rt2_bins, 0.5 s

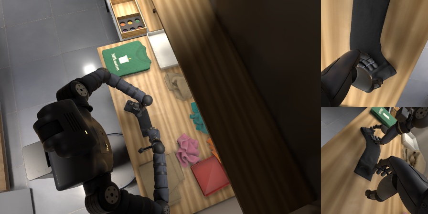R 365 -7 841, 0 1 -100, 14 99 1, 55, tips 15 12 124, 21 81 125, 4 82 125, -12 82 122, -28 84 109. L 329 262 804, -61 58 -55, -40 38 84, 33, tips 15 -23 124, 21 -71 125, 4 -70 125, -13 -72 122, -27 -73 110. Base. Camera 258 -191 2136, 18 27 -95, 92 -38 7

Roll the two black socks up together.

0 128 128 128 128 128 128 108 128 128 128 128 128 128 128 128 128 128 128 128 128 128 128 134 122 132 122 123 128 152 128 130 128 128 126 128 128 126 128 128 127 128 128 127 128 128 128 128
